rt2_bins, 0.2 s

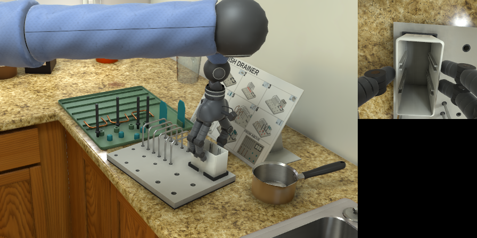R 679 -493 100, 0 1 -100, -97 23 0, 61, tips 0 -43 177, 15 41 178, -15 41 178. Base. Camera -488 -1189 839, 74 52 -43, 59 -81 4

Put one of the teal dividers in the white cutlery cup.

0 128 128 128 128 128 128 145 128 128 128 128 128 128 128 128 128 128 128 128
